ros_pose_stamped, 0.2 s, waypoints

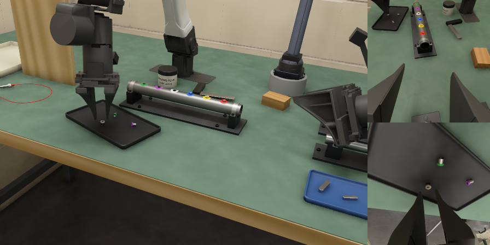R 444 -289 831, 24 15 -96, -56 83 -1, 22. L 285 92 909, -8 -89 -45, -96 18 -19, 75. Camera 977 175 1189, -79 -40 -47, -47 88 4
right_pose: {position: {x: 0.4442, y: -0.2893, z: 0.8314}, orientation: {x: -0.290, y: 0.947, z: 0.035, w: 0.136}}
right_gripper: {position: 0.0218}
left_pose: {position: {x: 0.2850, y: 0.0924, z: 0.9086}, orientation: {x: 0.503, y: -0.687, z: 0.395, w: 0.346}}
left_gripper: {position: 0.0750}

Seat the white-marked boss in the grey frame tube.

right_pose: {position: {x: 0.4442, y: -0.2893, z: 0.8254}, orientation: {x: -0.290, y: 0.947, z: 0.035, w: 0.137}}
right_gripper: {position: 0.0169}
left_pose: {position: {x: 0.2848, y: 0.0923, z: 0.9085}, orientation: {x: 0.502, y: -0.687, z: 0.394, w: 0.346}}
